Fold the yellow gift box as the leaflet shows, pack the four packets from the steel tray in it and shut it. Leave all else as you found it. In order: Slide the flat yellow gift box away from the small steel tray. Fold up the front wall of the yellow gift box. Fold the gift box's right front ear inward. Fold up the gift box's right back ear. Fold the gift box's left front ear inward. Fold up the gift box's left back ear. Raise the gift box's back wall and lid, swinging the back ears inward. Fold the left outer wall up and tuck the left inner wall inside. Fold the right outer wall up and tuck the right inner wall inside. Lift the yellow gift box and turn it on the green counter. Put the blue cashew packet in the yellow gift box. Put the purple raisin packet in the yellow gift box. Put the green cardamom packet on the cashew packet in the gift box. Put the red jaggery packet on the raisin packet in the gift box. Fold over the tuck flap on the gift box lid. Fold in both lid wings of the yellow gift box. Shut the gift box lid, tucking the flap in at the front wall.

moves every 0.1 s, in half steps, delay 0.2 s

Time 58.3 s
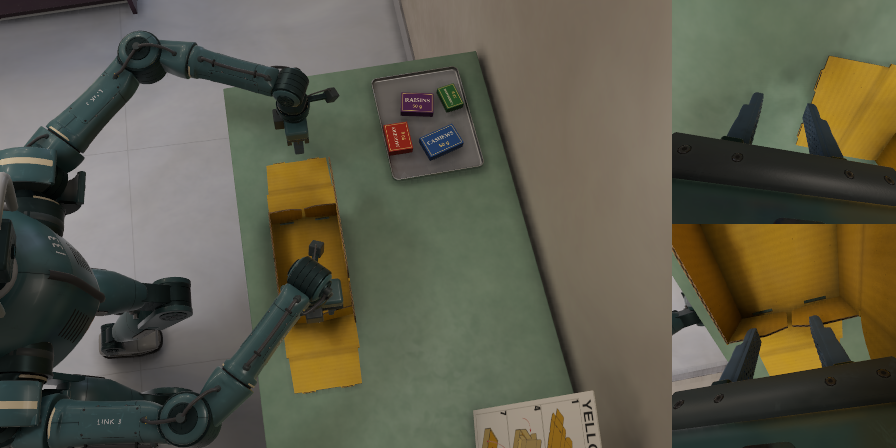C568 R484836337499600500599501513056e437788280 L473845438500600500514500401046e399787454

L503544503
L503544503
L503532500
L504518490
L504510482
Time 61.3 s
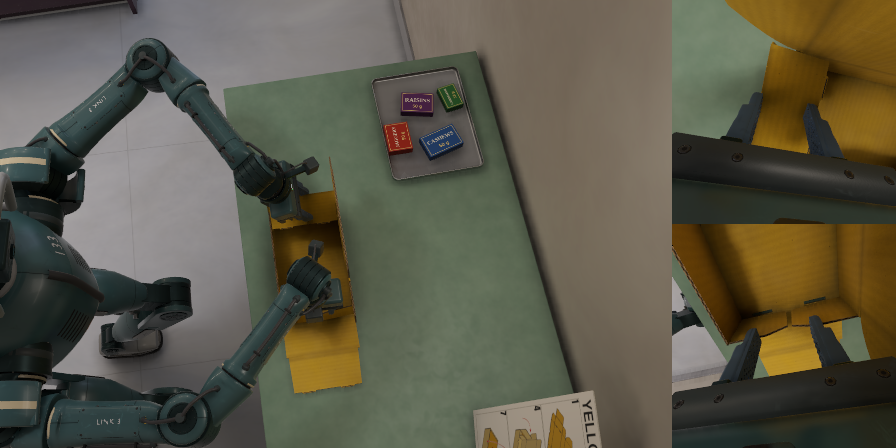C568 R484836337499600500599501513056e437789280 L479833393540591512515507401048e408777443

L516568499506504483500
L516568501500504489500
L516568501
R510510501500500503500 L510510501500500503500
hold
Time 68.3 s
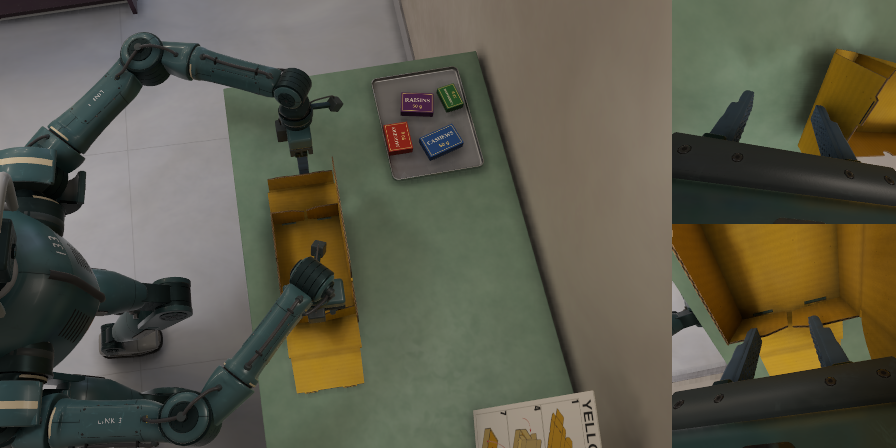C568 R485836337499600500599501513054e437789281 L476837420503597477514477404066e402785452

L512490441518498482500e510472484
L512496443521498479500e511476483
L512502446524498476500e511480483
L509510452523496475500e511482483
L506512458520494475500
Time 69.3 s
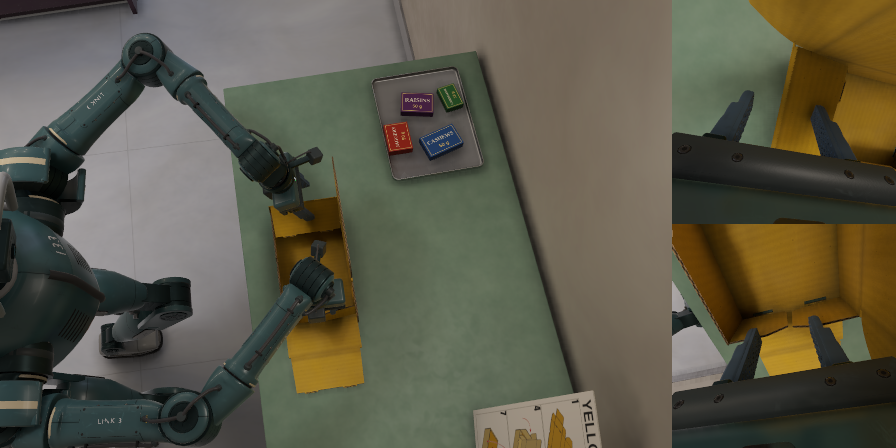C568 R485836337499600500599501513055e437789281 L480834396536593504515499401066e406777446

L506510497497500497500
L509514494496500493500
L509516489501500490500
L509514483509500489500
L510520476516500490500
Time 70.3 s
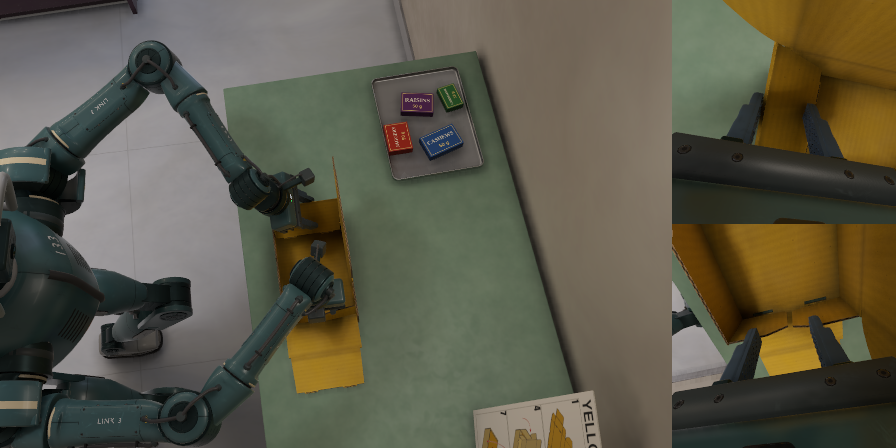C568 R485836337499600500599501513055e437789281 L482839391551585514514508401046e409777442

hold
hold
L501528518507500499463e499500501
L504532530511502494500
L504538535514500494500
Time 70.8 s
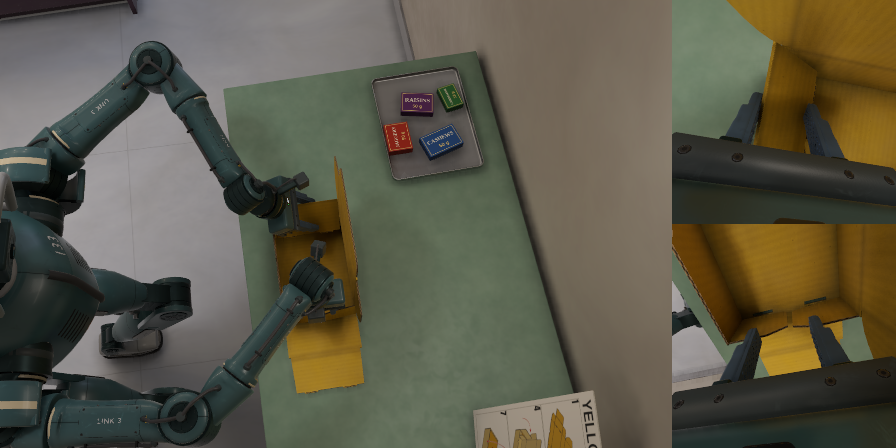C568 R485836337499600500599501513055e437789281 L482840390556582514513508401048e409778442

L504546538517498497500
L504552538
L504556538
L504562538
L504568538513492510500
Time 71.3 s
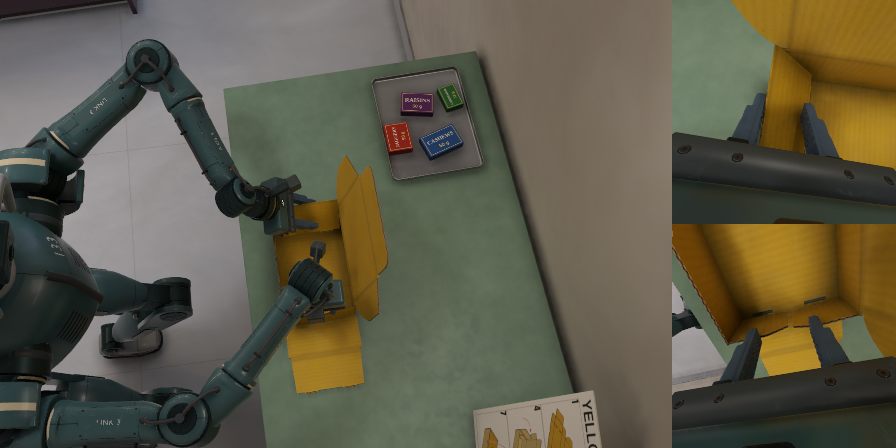C568 R485836337500600501599500512055e437789281 L483840391564575514510511401040e408778444

L504576538
L504584538
L504586538
L507548518
L508550514
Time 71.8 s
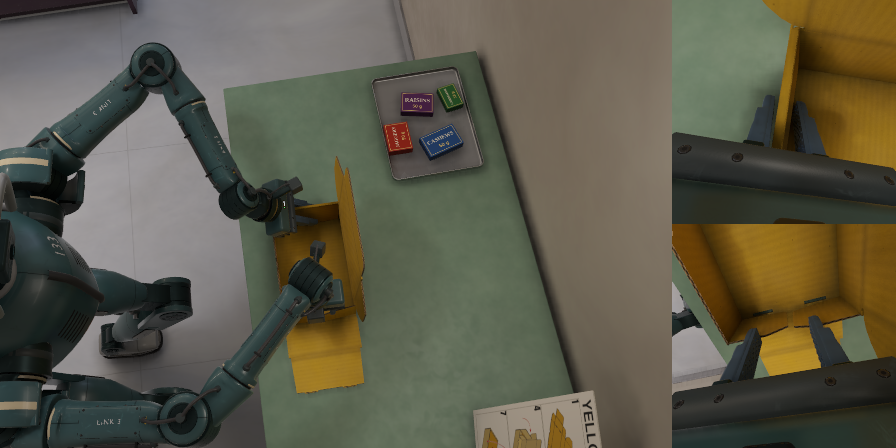C568 R485836337500600500599500512055e437789280 L482847393562577517512513401019e409781444

R506506503 L506506503499500501500
L506506503499500501494
hold
hold
hold
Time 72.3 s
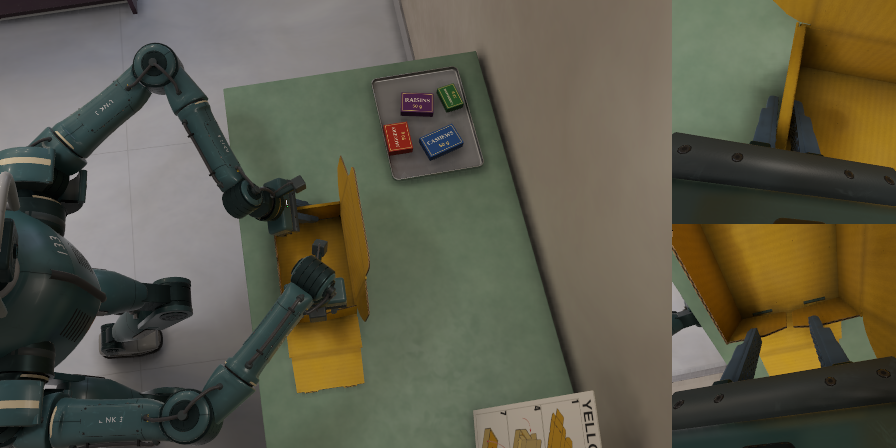C568 R485835338499600500599501513055e437788281 L482847394560578517513512402014e409782444

L504528504513502496500
R501508499 L507548507517502494500
L506552509516500496500
hold
L504550507508498497500
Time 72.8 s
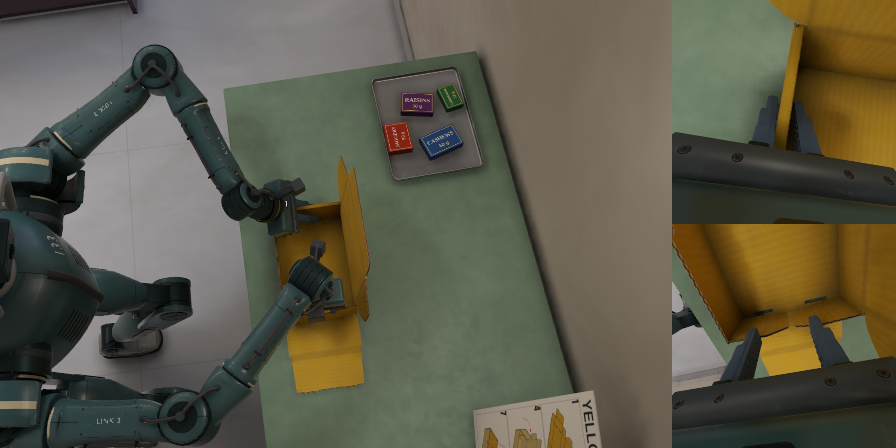C568 R485835337500600500599500513055e437789281 L483848394561577520512516402016e410782443

L504550507508498497493
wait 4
R509472486500514500503 L504542507508498497508
R513442468500530500500 L504534507
R516450448500544500500 L504530507e513504484
R517486438500556500500 L506530506506498497506e510506490
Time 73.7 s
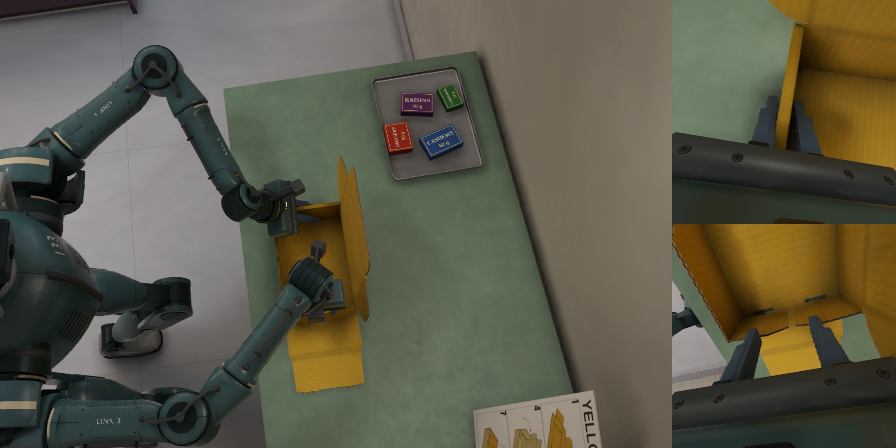C568 R485833336500600500600500509056e437788280 L483848394561577520512516402017e410782443

R519508434500562500500 Le510510490
R517516438500564500500
R517520441499562501500
R519522442499562501500e492506460
R516524445500562500500e494504463
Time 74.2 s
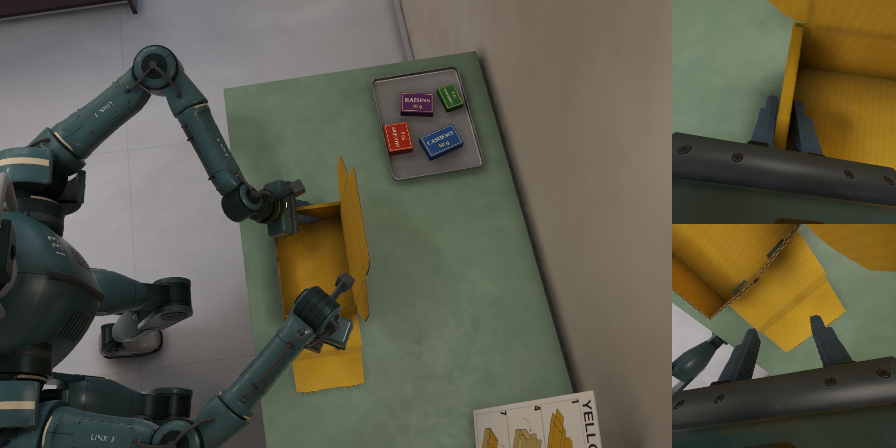C568 R489828320501600501592500460058e436786269 L483848394561577520511517402017e410781443

R516524445500564500500e492506463
R516524445501564501500e493510467
R517524443501562501500e492508469
R517528443500562500500
R517534443500560500500
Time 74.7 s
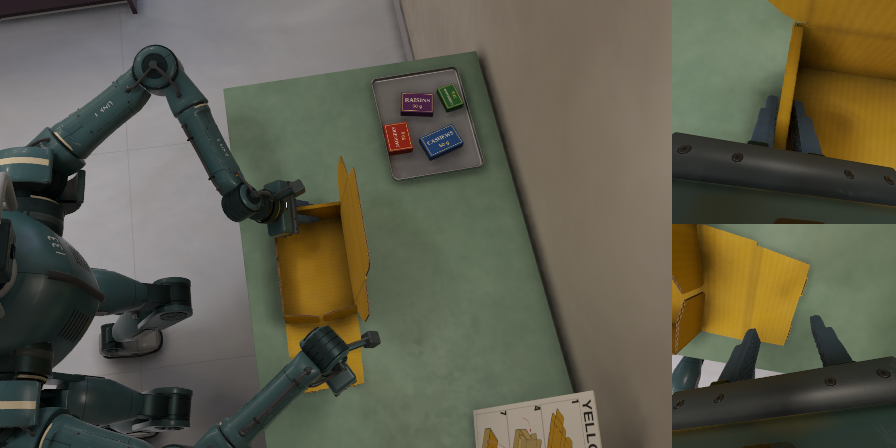C568 R492833305500600501554500416058e434787259 L483848394561577520511517402017e410781443

R513548453499542501500
R509554466499522501500
R506540483
hold
R504504501500500500500
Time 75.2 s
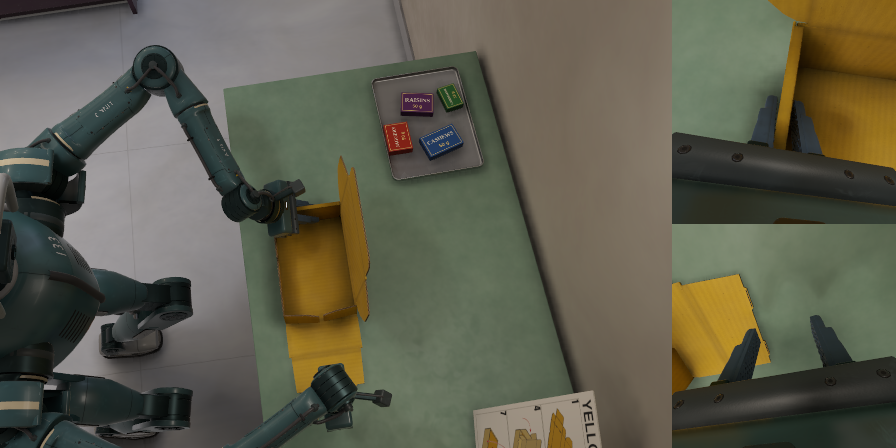C568 R495843292500600500514500401058e432792252 L483848394561577520511517402017e410781443

hold
R504506501
R506526500500498500500
R507546499
R507546499
R504532501
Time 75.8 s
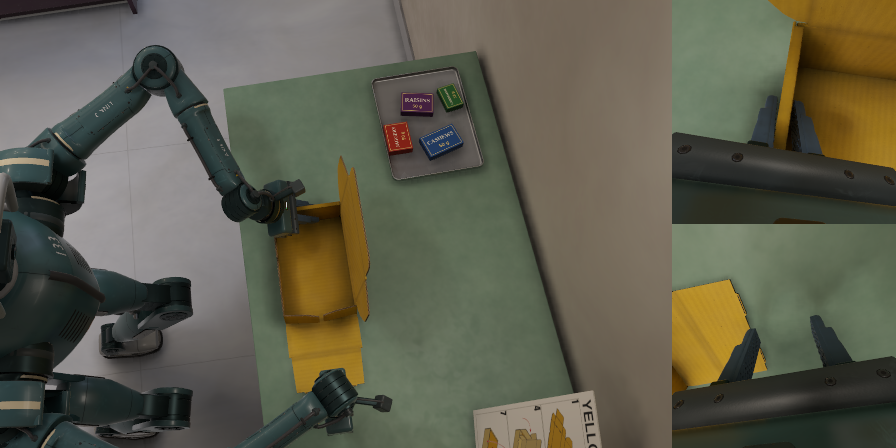C568 R496846291501600500513500401058e432794251 L483848394561577520511517402017e410781443

R501516510
R500510520
R499498521
R500482517
R500462514e503476506
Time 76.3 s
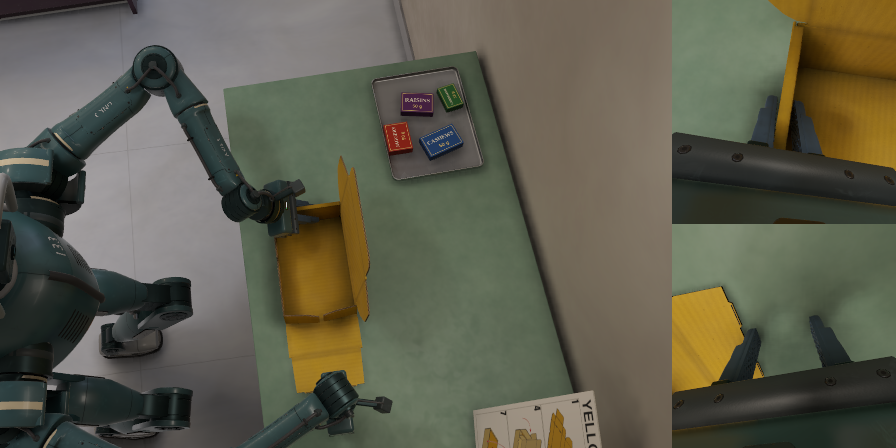C568 R496852292501600500513500401057e432797252 L483848394561577520511517402017e410782443

R500450523e503468511
R498448535504498501500
R496456547510498501500
R496478555520500503500
R494508554525500506500
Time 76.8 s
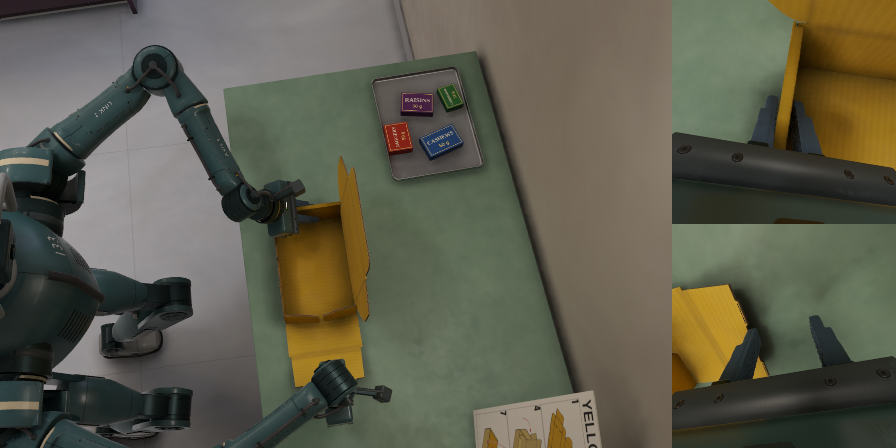C568 R495842295501600500514500401056e433792255 L483848394561577520511517402017e410782443

R496536547525500506500
R497548537521500504500
R498544527
R500530520
R500508523499498499500
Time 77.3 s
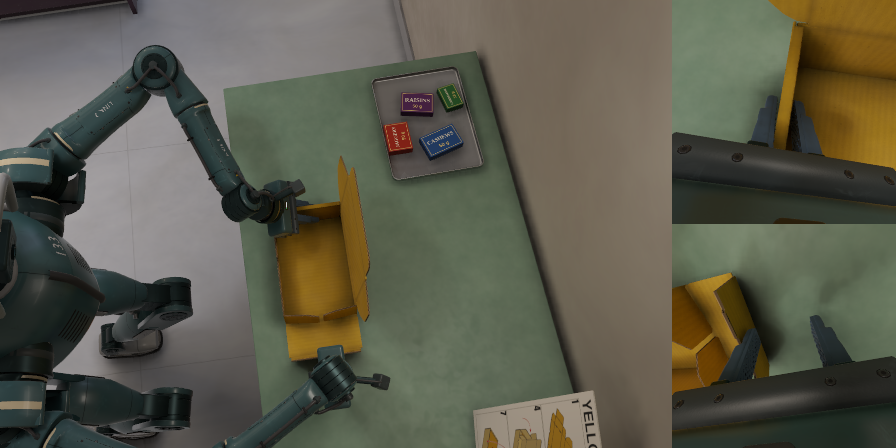C568 R494843307498598520513520403057e433796255 L483848394561577520511517402017e410781443

R498484530497498497500
R497462548497498492500
R496450561497500486500e506464520
R496458566494500480500 L504530507
R496470569492502477500
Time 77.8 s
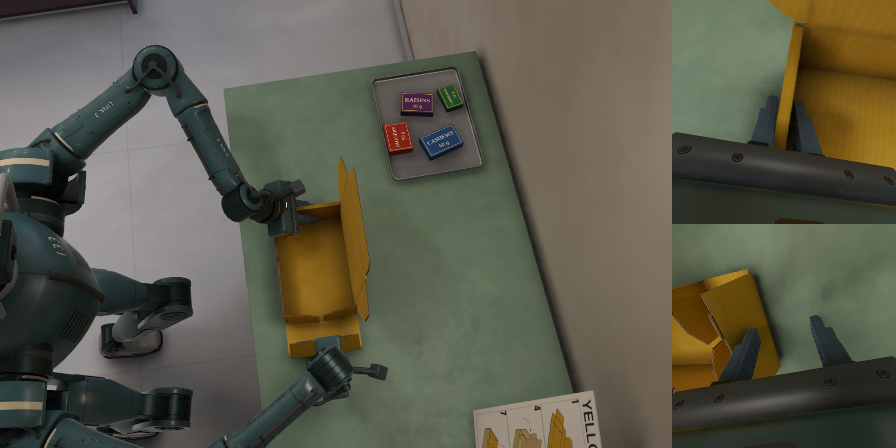C568 R493840313501598521514520403057e434795257 L483848394561577520511517402017e410781443

R494484565487502473500
R496496558486504472500
R494506551486504472500
R496512544487504473500
R498512524492502483500
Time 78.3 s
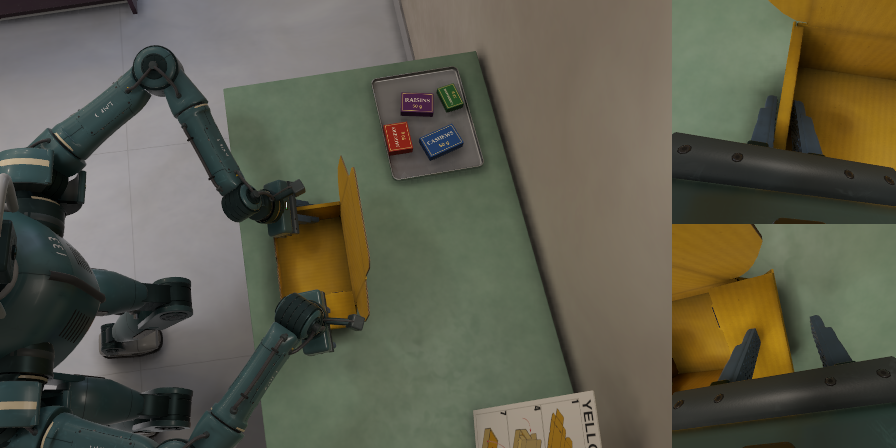C568 R491832329523597512515508402058e435787263 L483848394561577520511517402017e410782443

hold
hold
hold
R503514508500500494488
R503522520501500487500
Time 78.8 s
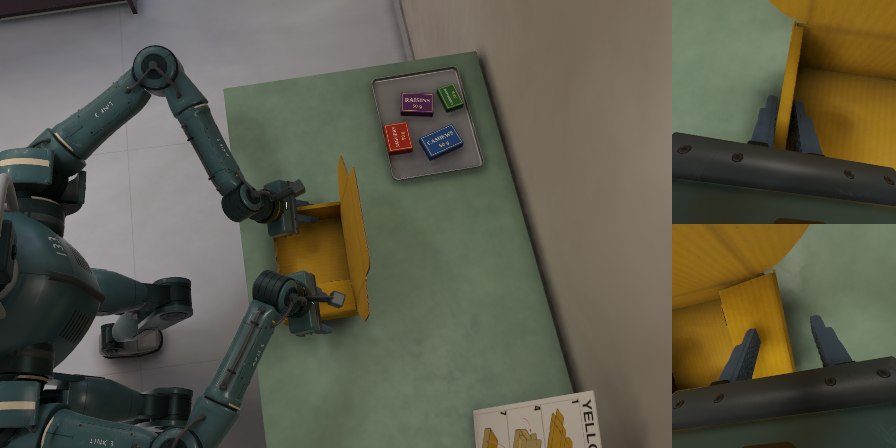C568 R490833335537593506514500401058e435786266 L483848394561577520512517402017e410782443

R503526525494500483500
R506528525486500483500
R508534514486498480500
R511538500492498477500e501504501
R509528494496500484500
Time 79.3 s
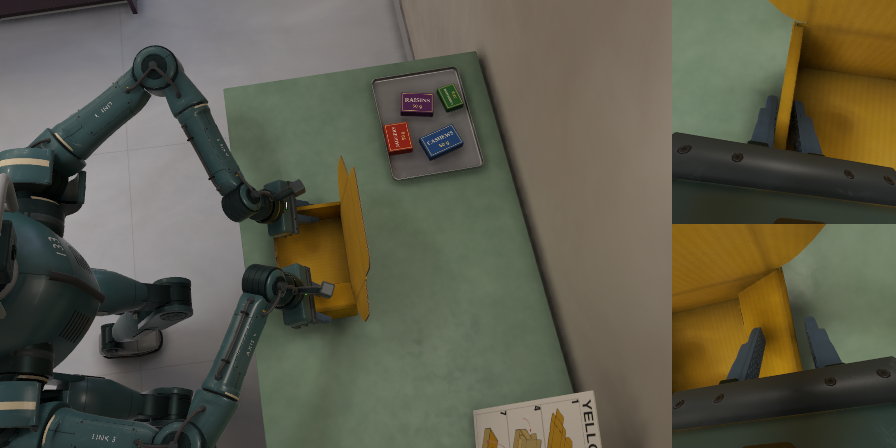C568 R490836340547588503514495401046e436787270 L483848394561577520512517402017e410782443

hold
R504508499
hold
R504506499
hold
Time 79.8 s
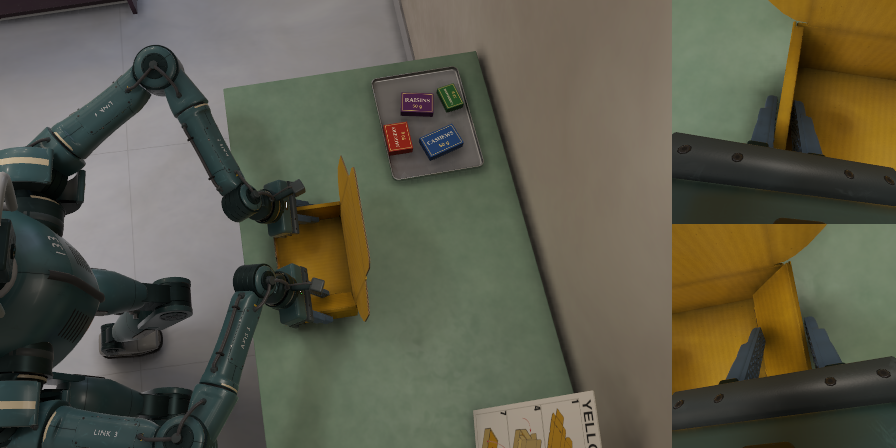C568 R491841341557582500514490401046e436787270 L483848394561577520512517402017e410781443

R507508493497498497465
R511516480492498486500
R516520473489498483500
R513520482492500489500
R513520487496502496500
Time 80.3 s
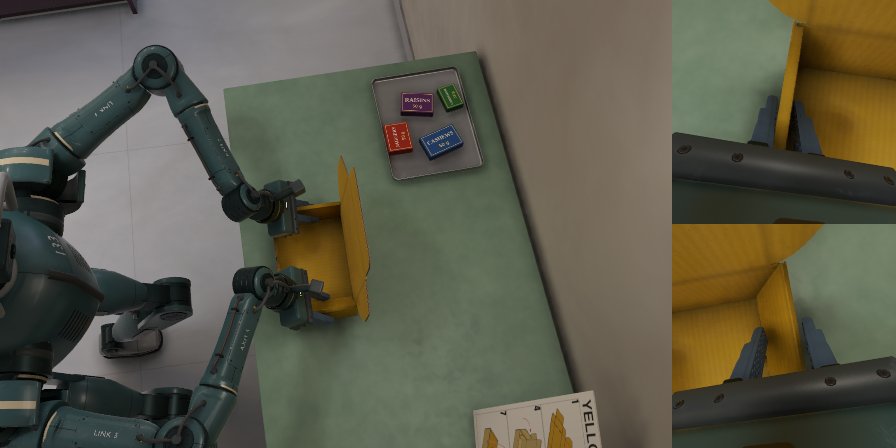C568 R491842339560580498514487402036e436788269 L483848394561577520512517402017e410781443

R513520487
R513522490
R511528492
R511534492
R509540492496502501494
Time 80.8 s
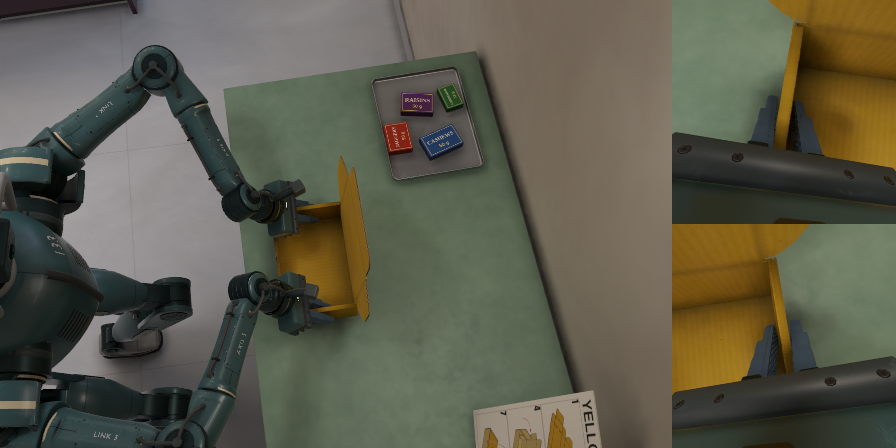C568 R491844338564577498515485402016e436789268 L483848394561577520512517402017e410781443

R509544492
R507548493
R506552492
R506556492492502503500
R506558492
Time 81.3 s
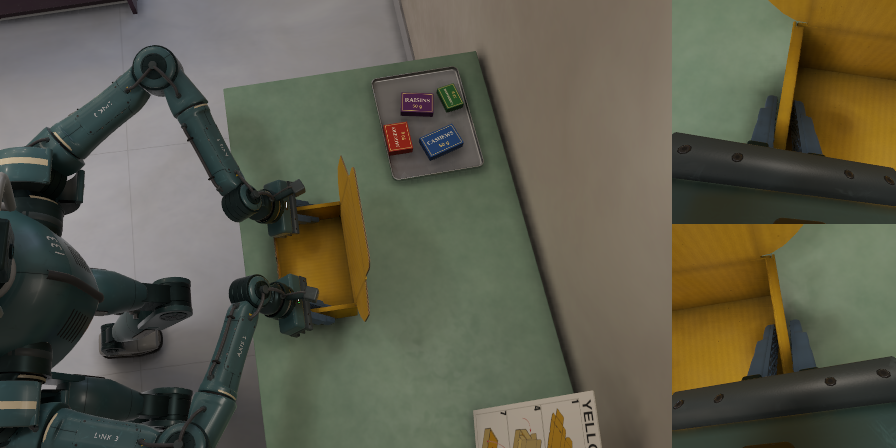C568 R492846338565576499515486402015e436791267 L483848394561577520512517402017e410781443

R507556493
R507554493
hold
hold
R507550493e501510507 L504528507
R507538493e501498510 L504516507e507498493
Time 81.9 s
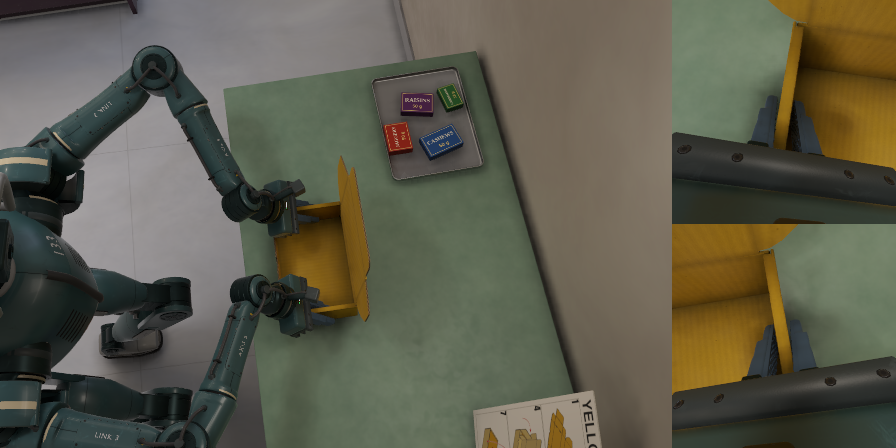C568 R492847338564576498514486402016e436792268 L483848394561577520512517402017e410781442

R507520493e503486508 L504500507e507482493
R507498493e501474507 L504476507e506466494
R507476493e501462507 L506454506506498497500e504456496
R506458492e501452507 L501444504e503452497
R503456492e501450510 L499448504e501452499
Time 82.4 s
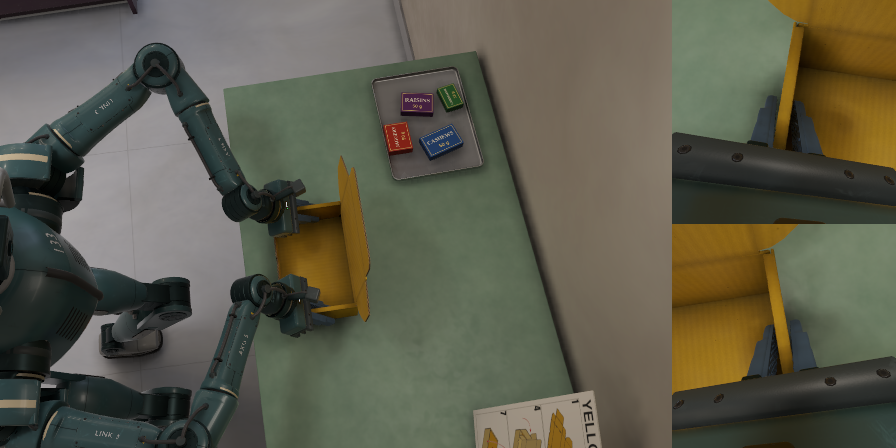C568 R492847338564577499515486402017e436788268 L483846394561576521512517402017e411778442

R503458492e501452510 L500452506e501452499
R503464492e501456510 L500458506e501454499
R503476492e503462511 L500468506e503462497
R503494492
hold
